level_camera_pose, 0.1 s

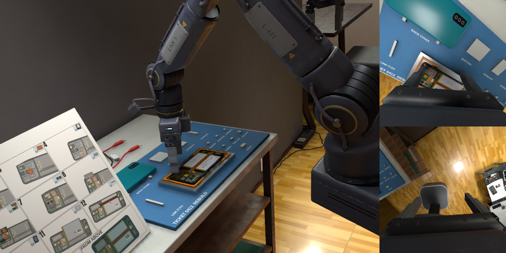R 375 292 1320, 0 100 0, 82 0 57, 110. L -85 504 989, 0 100 -1, 6 1 100, 90. Base. Camera 557, -4 39 92, 99 10 0
R594573580500600500582500557110 L479626497500600499506501600090 B500500500

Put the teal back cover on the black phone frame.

L468626495500600500471500596090
